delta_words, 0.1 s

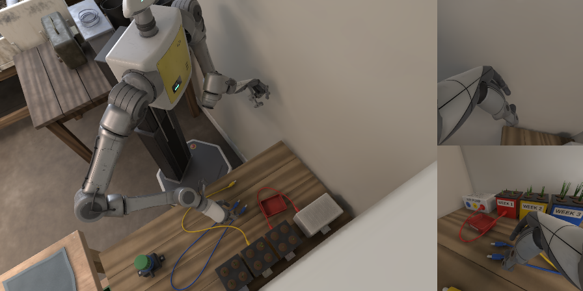R -37 1124 330, 48 81 34, 63 -5 -78, 13, tips 16 30 122, 18 72 124, 7 47 80, -11 43 71. L 121 879 711, 64 57 -51, -63 0 -78, 13, tips 16 -30 122, 18 -71 123, 7 -47 80, -11 -43 71. Base. Camera 2023, -7 86 50, 100 9 0

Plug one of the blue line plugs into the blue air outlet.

R left 3 down 9 away 4 tipnear 8 ccw 8 tipleft 5 close 1t500500500i500500500m500500500r499500499 L right 0 close 1t500500500i500501500m500500500r500500500
